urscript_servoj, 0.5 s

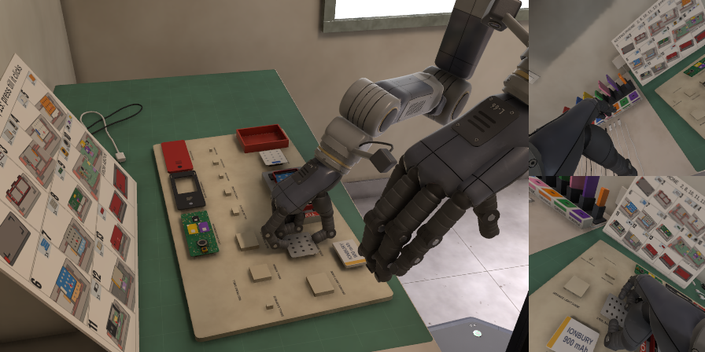R joints 8 16 -42 91 -5 -68 38, 494 -19 812, 0 13 -99, 100 2 0, 23, tips 16 20 107, 16 73 108, 6 44 70, -10 41 62, -21 40 56. L joints 26 40 -15 115 18 -115 2, 477 261 1049, 0 0 -100, -100 0 0, 96, tips 15 12 123, 21 -106 124, 4 -106 125, -13 -107 122, -28 -104 102. Torso joints 605. Base. Camera 720 571 1350, -23 -81 -54, -96 27 0
servoj([0.1337, 0.2754, -0.7254, 1.5833, -0.0915, -1.1843, 0.6663]) # right
rq_move(193) # right
set_thumb([0.016, 0.020, 0.107]) # right
set_index([0.016, 0.073, 0.108]) # right
set_middle([0.006, 0.044, 0.070]) # right
set_ring([-0.010, 0.041, 0.062]) # right
set_little([-0.021, 0.040, 0.056]) # right
servoj([0.4453, 0.7016, -0.2563, 1.9984, 0.3126, -2.0128, 0.0415]) # left
rq_move(0) # left
set_thumb([0.015, 0.012, 0.123]) # left
set_index([0.021, -0.106, 0.124]) # left
set_middle([0.004, -0.106, 0.125]) # left
set_ring([-0.013, -0.107, 0.122]) # left
set_little([-0.028, -0.104, 0.102]) # left
set_torso([0.605])
set_base([0.000, 0.000, 0.0000])

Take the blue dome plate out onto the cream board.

servoj([0.1344, 0.2749, -0.7253, 1.5839, -0.0909, -1.1844, 0.6651]) # right
rq_move(178) # right
set_thumb([0.015, 0.017, 0.107]) # right
set_index([0.016, 0.077, 0.108]) # right
set_middle([0.006, 0.044, 0.073]) # right
set_ring([-0.010, 0.040, 0.064]) # right
set_little([-0.021, 0.039, 0.058]) # right
set_base([0.000, 0.000, 0.0002])
